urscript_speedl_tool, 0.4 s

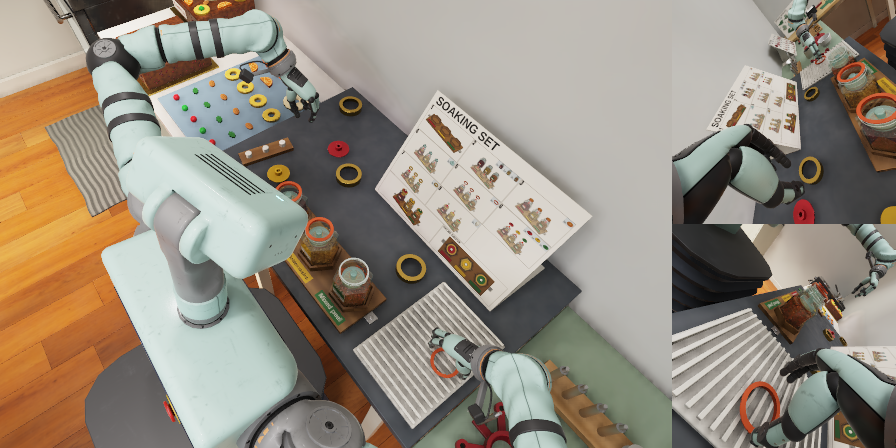R 243 849 225, 5 100 4, -58 0 81, 66, tips 13 0 104, 20 78 106, 5 79 105. L -59 692 738, 0 100 0, -91 0 41, 11, tips 12 -23 104, 12 -56 106, 6 -36 62. Base. Camera 1745, 2 84 54, 100 -2 0

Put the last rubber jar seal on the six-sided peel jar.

speedl(in_tool([-0.002, -0.009, 0.021, 0.00, 0.00, 0.00]), a=5) # right
rq_move(48) # right
set_thumb([0.000, 0.000, 0.000]) # right
set_index([0.000, 0.000, 0.000]) # right
set_middle([0.000, 0.000, 0.000]) # right
speedl(in_tool([0.000, 0.000, 0.000, 0.00, 0.00, 0.00]), a=5) # left
rq_move(220) # left
set_thumb([0.000, 0.000, 0.000]) # left
set_index([0.000, 0.000, 0.000]) # left
set_middle([0.000, 0.000, 0.000]) # left
set_base([0.000, 0.000, 0.000])
